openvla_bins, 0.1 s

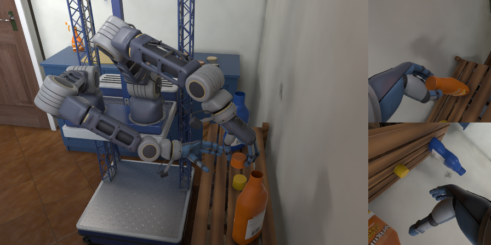R 96 127 950, 85 44 -29, 49 -45 74, 81, tips 13 -10 103, 18 89 104, 4 90 105, -10 90 102. L 140 94 741, 0 85 52, -91 -22 36, 32, tips 13 -17 104, 18 -62 105, 3 -62 105, -11 -56 102. Camera 768, 0 -85 -52

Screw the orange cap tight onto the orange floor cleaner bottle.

131 132 123 127 135 131 255 128 128 128 128 128 128 128 128 128 128 128 128 131 125 127 128 115 121 55 128 128 128 128 128 128 128 128 128 128 128 128
